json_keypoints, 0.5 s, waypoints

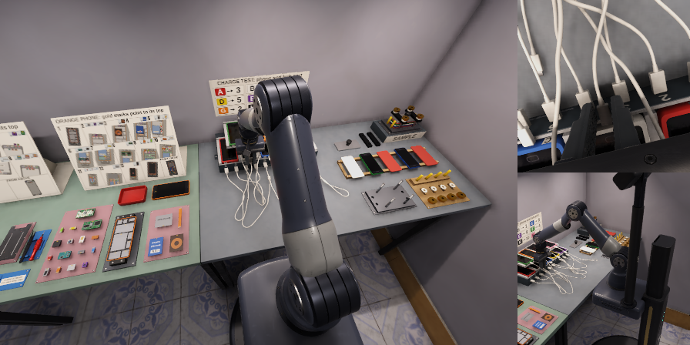R 594 64 66, -1 0 -100, -1 100 0, 18. Base. Head -11 52. Camera 15 140 735, 60 -12 -79, -19 -98 0
{"arm": {"points": [594.3, 63.4, 186.1, 593.8, 44.6, 66.1, 593.4, 82.9, 66.2]}, "base": [0.0, 0.0, 0.000], "head": [-0.190, 0.909]}

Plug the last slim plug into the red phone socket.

{"arm": {"points": [593.4, 58.9, 236.1, 593.0, 39.7, 116.1, 592.3, 78.0, 116.1]}, "base": [-0.1, -0.1, 0.000], "head": [-0.204, 0.903]}
